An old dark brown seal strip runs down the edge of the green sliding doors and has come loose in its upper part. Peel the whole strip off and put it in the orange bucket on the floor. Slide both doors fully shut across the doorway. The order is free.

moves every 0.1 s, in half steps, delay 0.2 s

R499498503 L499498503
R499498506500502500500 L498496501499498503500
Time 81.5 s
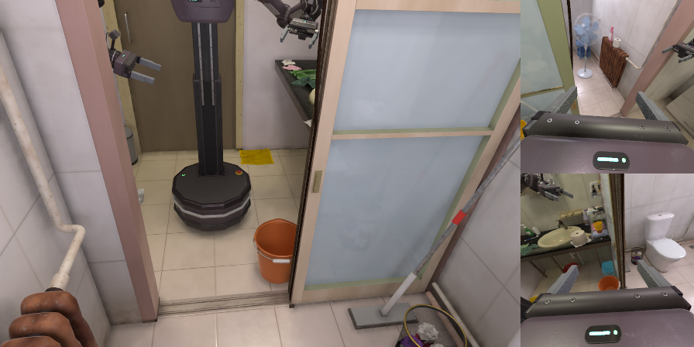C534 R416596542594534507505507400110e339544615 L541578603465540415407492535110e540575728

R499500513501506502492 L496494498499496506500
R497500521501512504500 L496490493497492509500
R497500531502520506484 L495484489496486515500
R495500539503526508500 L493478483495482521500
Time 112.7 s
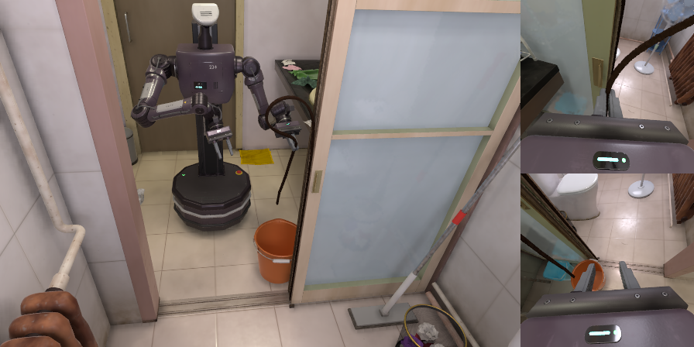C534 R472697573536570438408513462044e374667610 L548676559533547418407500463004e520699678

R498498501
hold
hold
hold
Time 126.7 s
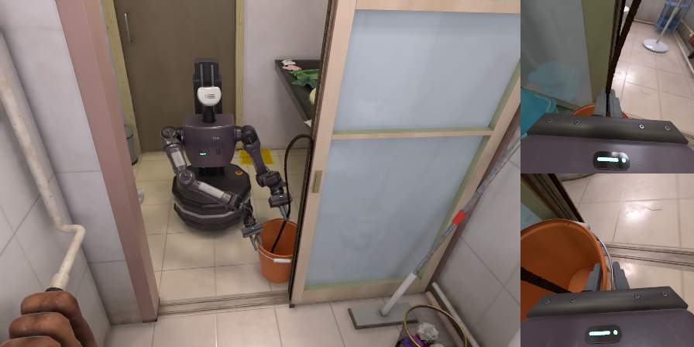C534 R515829558538570440410514459020e414761614 L548776559533547418407500463004e521799678

hold
hold
L498508501502502499500
L498522504507504500500
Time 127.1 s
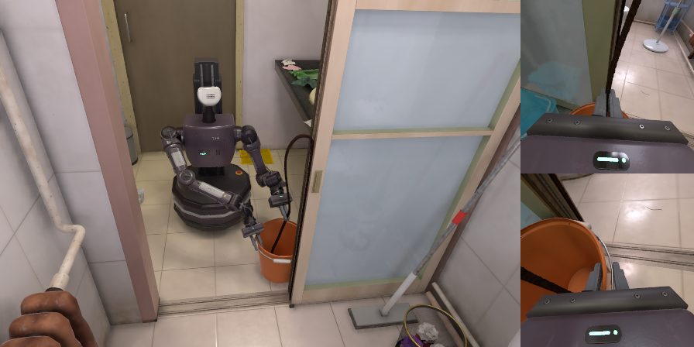C534 R516829558538570440410514460020e414761614 L548776559533547418407500463004e521799678

L499540506514506503500e468510485
L500556507519508504500e455512477
L500574510523512506500e462508475
L499584513527514508500e480500477
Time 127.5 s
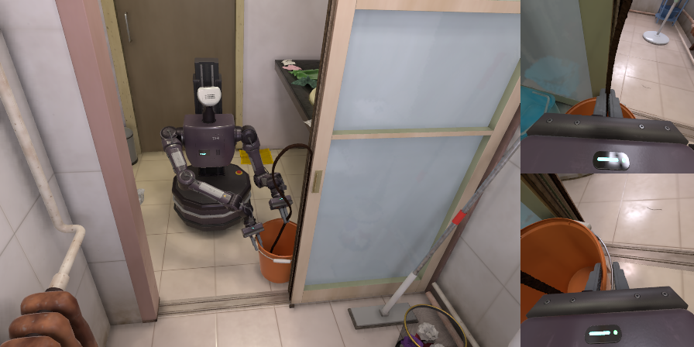C534 R515829558538570440410514460020e414761614 L548785560528555421406501467004e515801676

L500588514529514507500e482496473
L500588514531514506500e480496470
L497586514529514507500e484496470
L497584514526514506500e493494476
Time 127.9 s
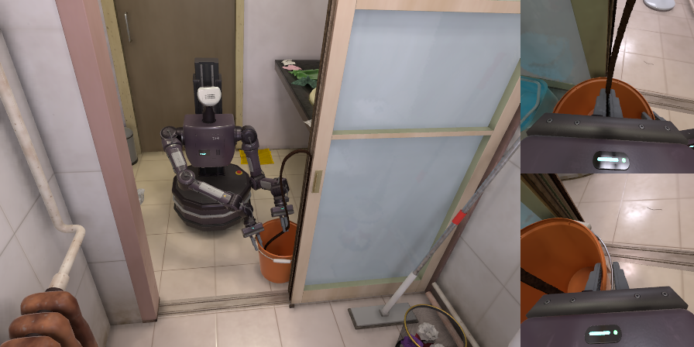C534 R515829558538570440410514460020e414761614 L548805563517572433403502478004e510800671

L499580513525512505500e504494485
L501578512522508504500e514496495
L500574510518506502500e525496505
L498572508516506502500e539492512
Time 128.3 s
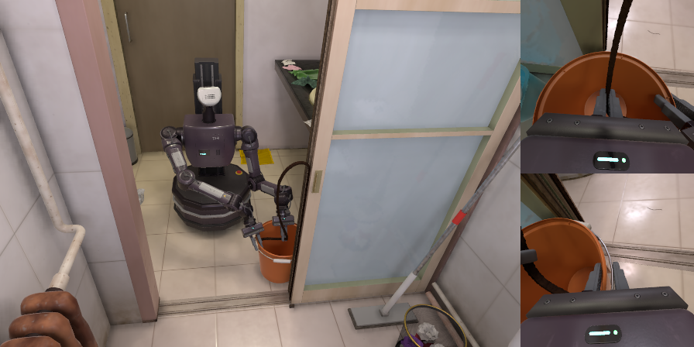C534 R515829558538570440410514459020e414761614 L548823565508584446401501486004e510800668

L498570508514504503500
L500570510514504503500
L498570508514504500500
L500570507514504500500
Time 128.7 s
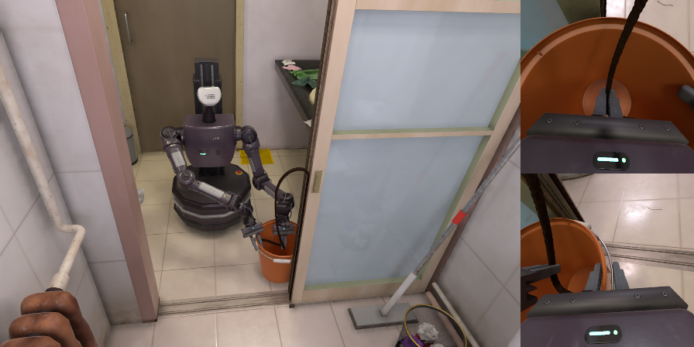C534 R515829558538570440410514459020e414761614 L548839567505590456401500489004e517798670

L500570507514506500500e530486491
L498568508513506501500e527486486
L500560507513504501500
L500550507510502500500
